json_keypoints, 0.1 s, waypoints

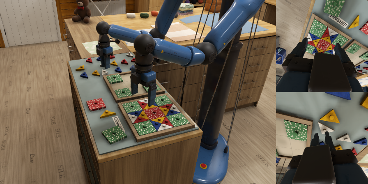R 488 -391 947, 0 1 -100, 11 -99 -1, 23. L 632 117 1052, 0 0 -100, 0 -100 0, 94. Base. Camera 1186 752 1610, -54 -65 -54, -77 63 2
{"right": {"points": [487.6, -391.4, 1067.0, 485.2, -369.0, 947.2, 489.8, -412.0, 946.9]}, "left": {"points": [632.0, 117.2, 1172.3, 631.9, 60.3, 1052.2, 632.1, 174.3, 1052.3]}, "base": [0.0, 0.0, 0.000]}

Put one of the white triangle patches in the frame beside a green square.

{"right": {"points": [491.0, -399.0, 1067.0, 488.8, -377.2, 947.1, 493.5, -420.2, 947.0]}, "left": {"points": [631.4, 117.7, 1172.7, 631.4, 60.8, 1052.7, 631.5, 174.8, 1052.8]}, "base": [0.4, 0.0, 0.001]}
